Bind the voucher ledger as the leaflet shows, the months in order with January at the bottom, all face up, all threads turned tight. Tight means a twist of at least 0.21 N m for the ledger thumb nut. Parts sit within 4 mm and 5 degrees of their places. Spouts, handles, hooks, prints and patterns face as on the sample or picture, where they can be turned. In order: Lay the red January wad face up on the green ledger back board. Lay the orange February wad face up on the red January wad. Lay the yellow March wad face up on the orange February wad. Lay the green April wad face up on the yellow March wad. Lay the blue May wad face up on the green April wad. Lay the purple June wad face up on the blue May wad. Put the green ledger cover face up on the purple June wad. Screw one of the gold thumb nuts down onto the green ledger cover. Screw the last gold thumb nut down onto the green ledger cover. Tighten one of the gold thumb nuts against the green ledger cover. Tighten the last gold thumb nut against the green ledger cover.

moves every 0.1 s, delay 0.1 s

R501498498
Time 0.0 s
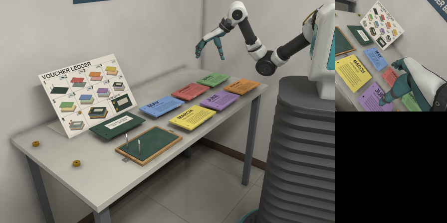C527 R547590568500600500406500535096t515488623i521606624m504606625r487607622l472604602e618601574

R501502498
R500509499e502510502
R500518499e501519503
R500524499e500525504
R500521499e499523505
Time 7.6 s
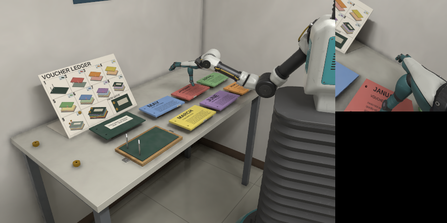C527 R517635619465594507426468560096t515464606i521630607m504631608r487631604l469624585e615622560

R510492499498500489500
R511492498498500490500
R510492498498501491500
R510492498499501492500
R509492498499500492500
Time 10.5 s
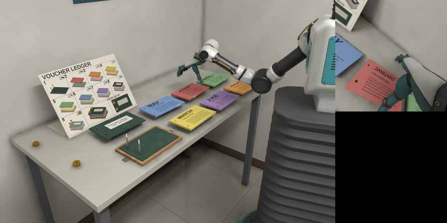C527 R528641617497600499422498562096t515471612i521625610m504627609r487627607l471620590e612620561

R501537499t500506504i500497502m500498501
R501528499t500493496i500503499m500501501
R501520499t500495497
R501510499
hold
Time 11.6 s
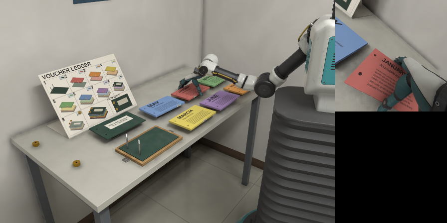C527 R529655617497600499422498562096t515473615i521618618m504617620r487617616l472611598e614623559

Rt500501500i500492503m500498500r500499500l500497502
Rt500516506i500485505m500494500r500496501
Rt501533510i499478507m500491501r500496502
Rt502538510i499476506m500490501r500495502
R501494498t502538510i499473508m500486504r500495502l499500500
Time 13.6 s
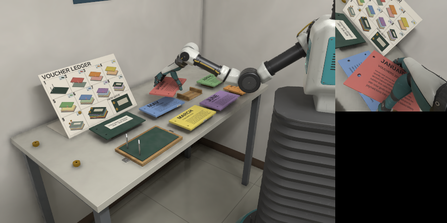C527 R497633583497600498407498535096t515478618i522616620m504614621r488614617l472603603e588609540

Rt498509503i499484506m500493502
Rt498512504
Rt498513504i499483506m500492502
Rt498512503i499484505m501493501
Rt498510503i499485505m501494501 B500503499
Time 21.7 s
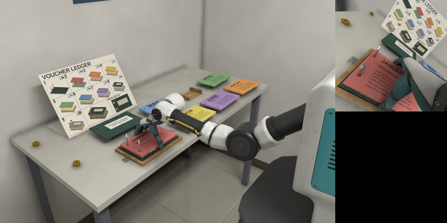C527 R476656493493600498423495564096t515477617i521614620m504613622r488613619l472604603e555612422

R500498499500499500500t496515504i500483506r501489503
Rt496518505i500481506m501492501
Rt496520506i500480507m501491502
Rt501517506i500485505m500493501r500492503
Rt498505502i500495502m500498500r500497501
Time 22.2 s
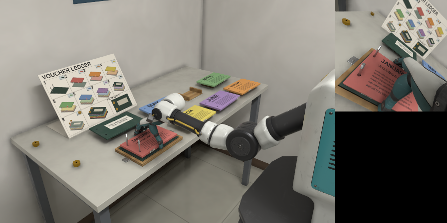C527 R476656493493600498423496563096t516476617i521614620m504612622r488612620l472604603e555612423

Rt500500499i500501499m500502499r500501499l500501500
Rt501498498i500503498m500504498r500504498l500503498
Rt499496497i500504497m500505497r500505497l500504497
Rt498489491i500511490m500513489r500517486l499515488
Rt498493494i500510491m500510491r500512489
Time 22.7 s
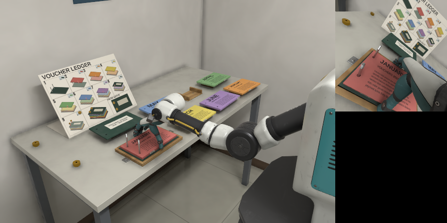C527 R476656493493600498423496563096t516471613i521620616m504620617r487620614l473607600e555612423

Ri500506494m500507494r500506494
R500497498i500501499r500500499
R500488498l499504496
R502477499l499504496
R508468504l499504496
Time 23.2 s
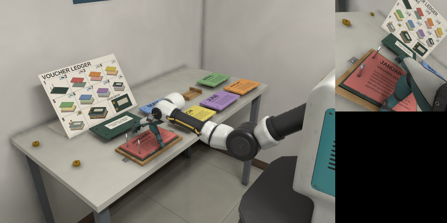C527 R476653493493600498423496563096t515467610i521626610m504627611r487627607l472617592e555612423

R518467510500501500500l499504496
R531476518l499504496
R542487525
R547494529500501499500
R548494529
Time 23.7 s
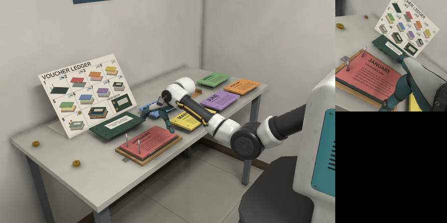C527 R491642501493600498423495564096t515467610i521626610m504627611r487627607l470622587e565616430

R547494528500501500500
R547494528500501500500
R546494527500501499500
R546493528500501499500
R547494528
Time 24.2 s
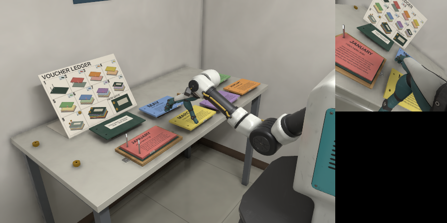C527 R516640516494600499425496566096t515467610i521626610m504627611r487627607l470622587e584618442

R547494528500501500500
R548493528501502500500
R547493528
R547494528500501499500
R547494528500501499500
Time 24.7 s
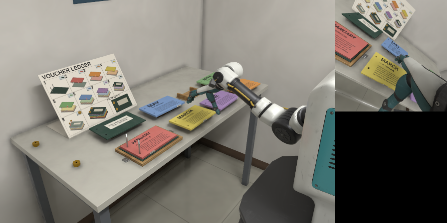C527 R541637531494600499426496567096t515467610i521626610m504627611r487627607l470622587e606614453

R547494528
R547494528500501500500
R547493528500502500500
R546493527501502499500
R545493527
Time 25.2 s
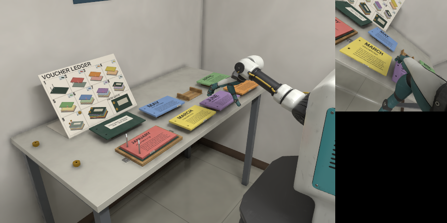C527 R566635546495600499427497569096t515467610i521626610m504627611r487627607l470622587e622603460

R541494524
R533495519500501500500
R522496512
R511496505
hold
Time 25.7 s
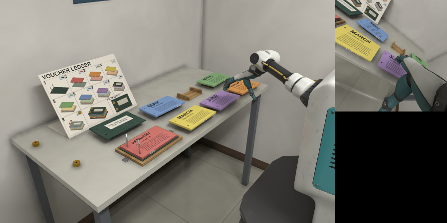C527 R583634556495600499428497570096t515467610i521626610m504627611r487627607l470622587e626596464

hold
R500498498
hold
B501498500
B504491500
B509480500
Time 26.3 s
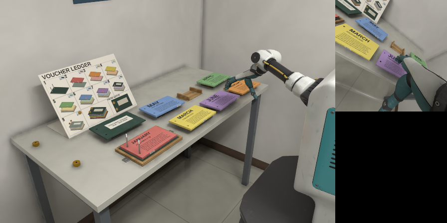C527 R584633556495600500428497570096t515467610i521626610m504627611r487627607l470622587e626596465

B514469501
B518460501
B521453501
B523447501
B526442502
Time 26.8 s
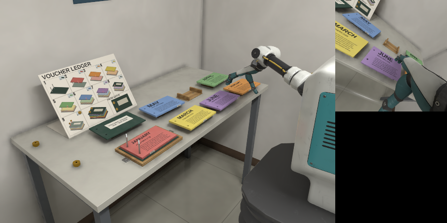C527 R590634578495600499428497569096t515467610i521626610m504627611r487627607l470622587e633596489

B527441502
B527441501
B526442501
B524444501
B522449501
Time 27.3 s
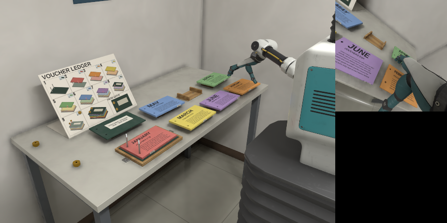C527 R599634611495600499428497569096t515467610i521626610m504627611r487627607l470622587e642596523

B519457501
B515466501
B511475500
B507486500
hold
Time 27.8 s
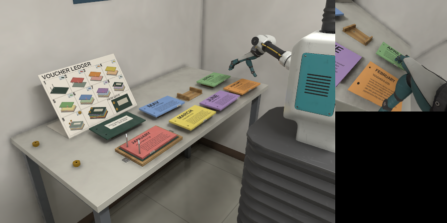C527 R605634633495600499427497569096t515467610i521626610m504627611r487627607l470622587e648596540

hold
hold
hold
hold
hold
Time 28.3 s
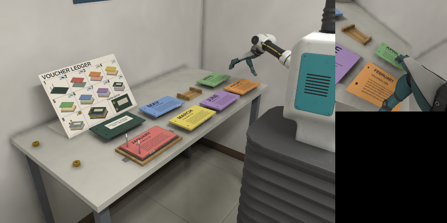C527 R604633632495600499427497569096t515467610i521626610m504627611r487627607l470622587e647596540

hold
hold
hold
hold
R501507498
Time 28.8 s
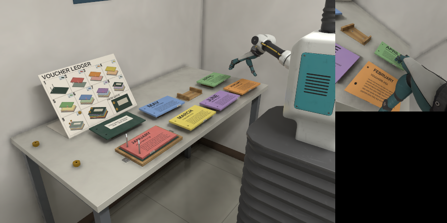C527 R604633632495600499427497569096t515467610i521626610m504627611r487627607l470622587e647596540

R502517498
R502527497
R502532497500500499500
R502533497
R502528498
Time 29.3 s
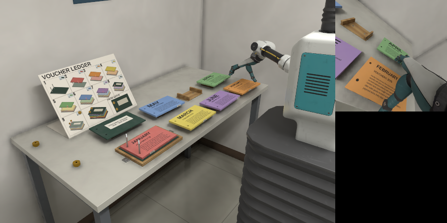C527 R605646632496600499427498569096t515467610i521626610m504627611r487627607l470622587e644600539

R501522498
R500515498501500500500
R500507498
hold
hold
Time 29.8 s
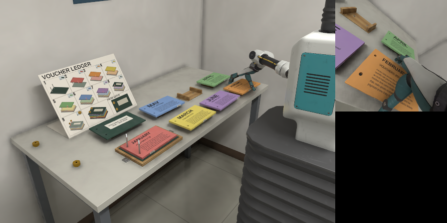C527 R605656632496600500427497569096t515467610i521626610m504627611r487627607l470622587e642601538

hold
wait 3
R501497497
hold
hold
hold
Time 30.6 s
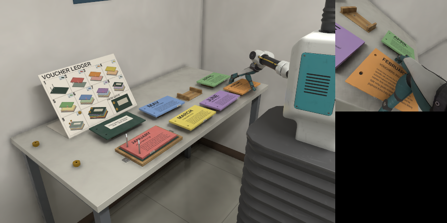C527 R606655632496600500427498569096t515467610i521626610m504627611r487627607l470622587e642601538

Rt500503503i500495505m500494505r500495505l501494506
Rt500509508i500489509m500488509r500489509l502489510
Rt500511508i500487509m500488509r500488509l501489510
Rt500509506i500492505l500496503
Ri500494503m500499500r500494504l500497503
Rt501515506i499488505m500496500r500497501
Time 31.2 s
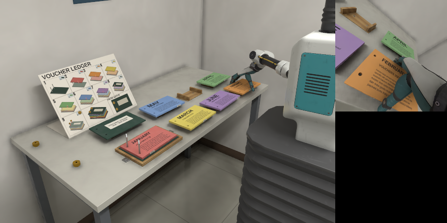C527 R606655632496600500427497569096t515474616i521617618m504616620r487616617l472612597e642601538

Rt502530509i499479506m500491501r500494502
Rt502536509i499476506m500489501r500493502
R500497498t501535509i499475507m500487503l500498501
R500487498t500540507i500472508m500485504l500495503
R497476497t498540507r501495502
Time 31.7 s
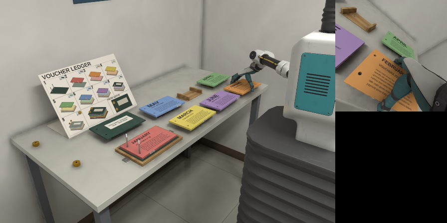C527 R606654631496600499427498569096t517478618i521615619m504614620r487614617l472607600e643601538

R486468491
R474468482
R464477476
R457486473500499500500
R454493473
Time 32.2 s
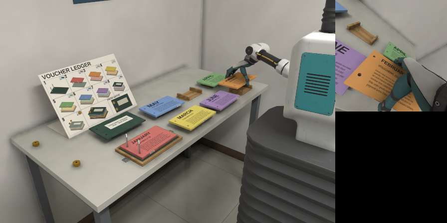C527 R589642622496600500427498568096t515479618i521614619m504613621r488614617l472605602e643605535

R454493473
R455492472500499500500
R455492472
R455493472t498538507i499474507r500494502
R454493472500499500500
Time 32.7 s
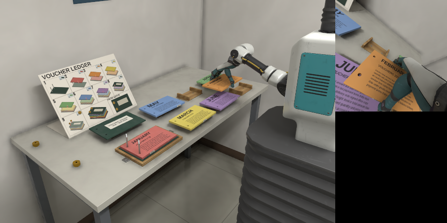C527 R565640609497600500426498568096t515479618i521615619m504614621r487614617l472605602e628613529

R455493472t498536507i499474507m501487502
R454492473t498534507i500475507
R456493473500499500500t498533507r501495502
R455493472t498531507i500476507m501488503
R455493472t497530507i499477507
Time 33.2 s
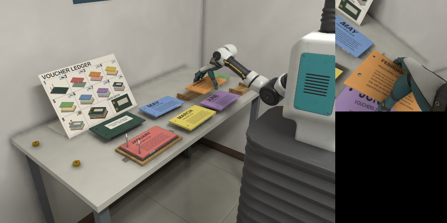C527 R543638598497600499425498567096t515479618i522615619m505614621r488614617l472605602e606616521

R455493473500499500500t497528506i499478506m500489502
R455493473t498527506i499479506
R455493473501499500500t498525506i499480506m500490502
R455493472t498523506r500494502
R456492472t498524506m500489502
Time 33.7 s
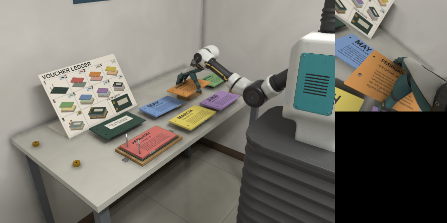C527 R519635585497600499425498566096t514479618i522615619m504614621r488615617l472605602e586612511

R457492473500499501500t499525506
R459493474
R468494480
R477495485
R489496492
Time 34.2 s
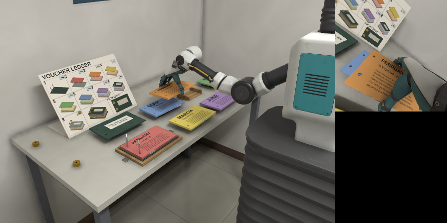C527 R500633574496600499424498565096t515479618i521615619m504614621r488615618l472605602e574605504

hold
hold
hold
R500498499
B499502500
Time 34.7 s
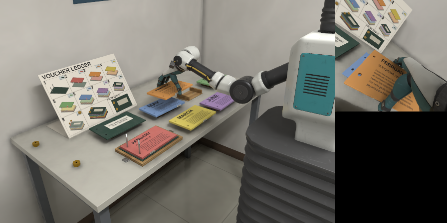C527 R499633574496600499424497565096t515479618i521615619m504614621r488615618l472605602e573605504

B496507500
B492515500
B487523500
B483530499
B480536499
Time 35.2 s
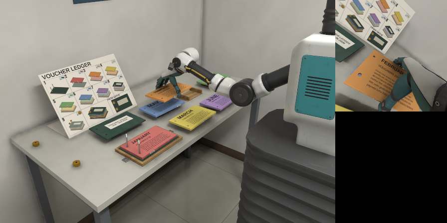C527 R497633563496600499424497565096t515479618i521615619m504614621r488615618l472605602e571605493

B477541499
B475545500
B474547500
B473550499
B472549499
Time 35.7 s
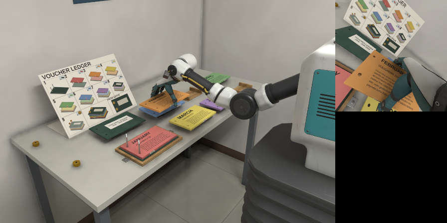C527 R491633533496600499424497565096t515479618i521615619m504614621r488615618l472605602e566605465

B473548499
B474546499
B477542499
B479538500
B483531500
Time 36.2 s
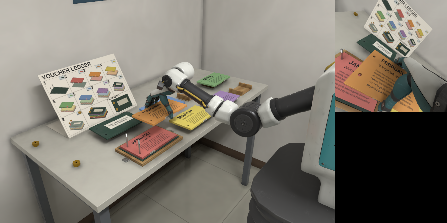C527 R486633509496600499424497566096t515479618i521615619m504614621r488615618l472605602e561605439

B486524500
B490517499
B495510500
hold
hold
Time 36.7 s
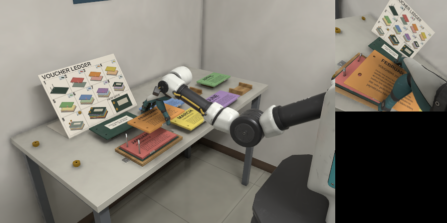C527 R484633500496600499425497566096t515479618i521615619m504614621r488615618l472605602e559605430

Rt498524506i499479507m501490502r500493502
hold
hold
hold
Rt498521505i500480506r500494502
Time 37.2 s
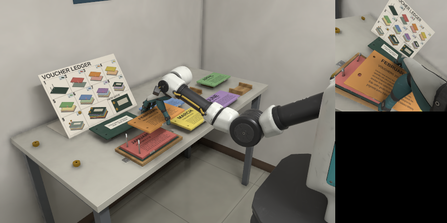C527 R485633500496600499425497566096t515479618i521615619m504614621r487614617l472605602e559605430

Rt498520505i500481506m501491501
Rt498519505
Rt498520505
R500498498t498522506i499480506m500490502
R496500494500500501500t498523506i499479506
R491502488499500502500t498524506
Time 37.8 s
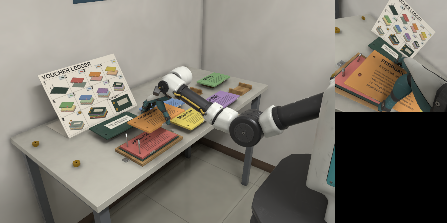C527 R484633500496600499425497566096t515479618i521615619m504614621r487614617l472605602e559605429

R486505483499499502500
R483507481499499503500t498525506r500493502
R486508484499500503500t498526506i500478506m501489502
R491507490499500502500
R496503495
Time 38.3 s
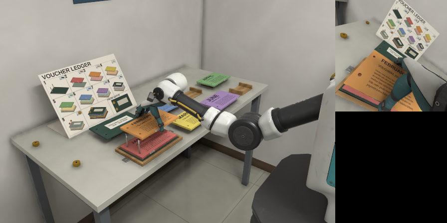C527 R477638493491600497424495565096t515479618i522615619m504614621r487614617l472605602e557605425

R499500498t498528507i499477507
Rt498530507i499476507m500488502
hold
Rt498529507i499477507m500489502
hold
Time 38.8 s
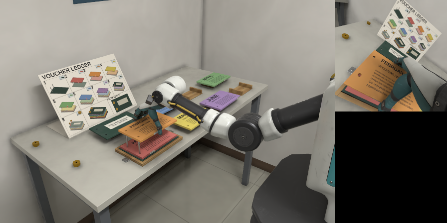C527 R476639492491600497424495565096t515478618i521615619m504614621r487614617l472605602e557605425

Rt498527506i500478506m501490502
Rt498526506i500479506r501494502
R500498498t498525506i500480506
R501499497
R501501497t498526506i499478506
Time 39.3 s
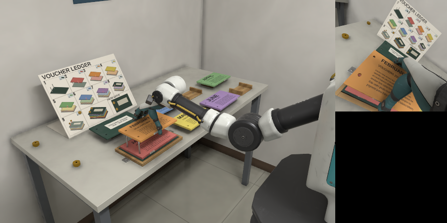C527 R476639492491600497424495565096t515479618i522615619m504614621r488614617l472605602e557606425

R500503498
R500505499
R500504499t498528506i499478507m500489502r500493503
R500501499
R500499499
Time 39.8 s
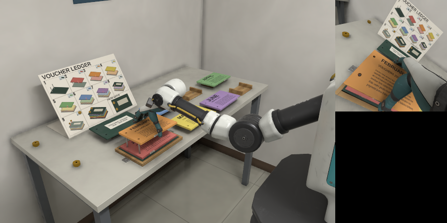C527 R476642492491600497424495565096t515479618i521615619m504614621r488614617l472605602e557606425

Ri500477507r500491503
hold
Rt498526506
hold
Rt497524506i499478507m501490502
R501505498
R501513498
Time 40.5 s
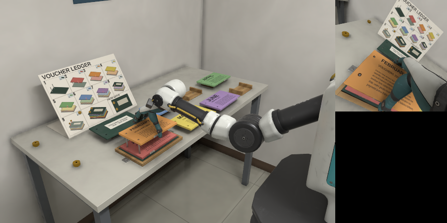C527 R476643492491600497424495565096t515479618i521615619m504614621r487614618l472605602e557606424

R501520499t497523506i500480506
R501520499t497522506r501492503
R501519498i500481506m501491502
R500516498t497522506
R500509499
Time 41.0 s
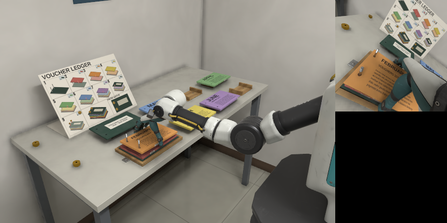C527 R477654492491600497424495565096t515478618i522615620m505614621r488614618l472605602e558608424

hold
Rt498520506i499482506m500492502r500492503
R501498498
hold
Rt498520505i499483505
R500499498t502512504i500491503m500496501r500496502
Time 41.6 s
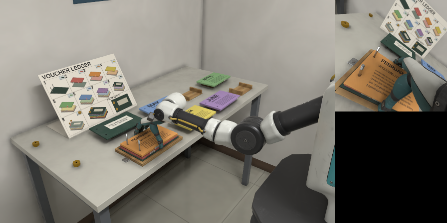C527 R477655492491600497424495565096t515478618i521615619m504614621r488614618l472605602e559608424

R500499498500500499500t500501500i500499500m500499500r500499500
Rt499497498i500502499m500502498r500502499l500502499
Rt498495497i500503498m500503497r500503497l500504497
Rt501493495i500509493m500509493r500506495l500510493
Rt499490491i500511491m500512491r500510492l499513490
Rt500494494i500507494m500508494
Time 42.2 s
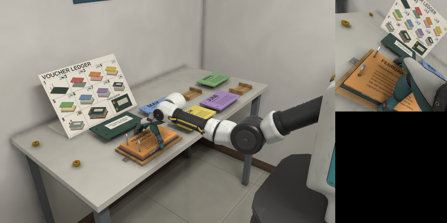C527 R477655492491600497424495565096t516471614i522622614m504621616r487619614l472612597e558608424

Rr500506495l499505495
R500493499t500501501l499504496
R500482499l499504496
R503472502i500499500l499504496
R510466509
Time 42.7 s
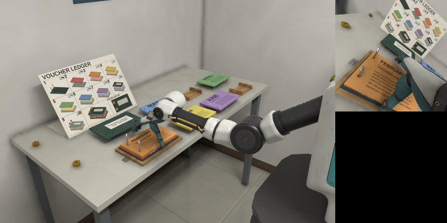C527 R477651492491600497424495565096t515467610i522627610m504627611r487627608l470621589e558607425

R521470519
R531481530501499499500
R538491537
R540494540500500498500
R540493539500500498500
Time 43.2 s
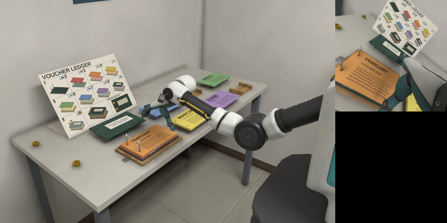C527 R491641506492600498424496564096t515468610i522626610m504627611r487627608l470622587e566609435

R539493538
R539493538501500499500
R540493538501500499500
R538493537501500499500
R538494536501500498500
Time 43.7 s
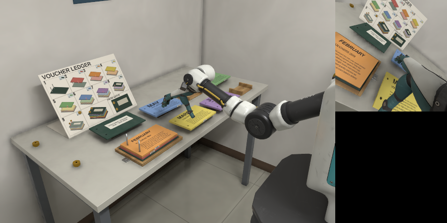C527 R512638526495600498423497564096t515468610i522626610m504627611r487627608l470622587e579607449

R533494531
R525495523
R514496513
R506497505
hold
